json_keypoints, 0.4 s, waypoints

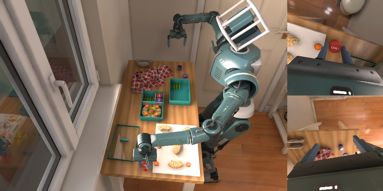R 359 -402 153, 0 -1 -100, -98 -19 1, 110. L 513 554 36, 0 0 -100, 100 8 0, 40. Base. Camera 438 1136 1099, 9 -71 -70, -100 -10 -3
{"right": {"points": [359.1, -400.6, 273.2, 422.3, -389.5, 152.8, 294.7, -414.4, 153.6]}, "left": {"points": [513.3, 554.2, 156.5, 543.3, 556.4, 36.5, 483.3, 551.3, 36.5]}, "base": [0.0, 0.0, 0.000]}

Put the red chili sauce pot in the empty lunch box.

{"right": {"points": [359.0, -400.4, 273.3, 422.3, -389.2, 152.8, 294.7, -414.2, 153.7]}, "left": {"points": [512.7, 554.0, 185.6, 540.2, 555.8, 65.6, 485.2, 551.6, 65.6]}}
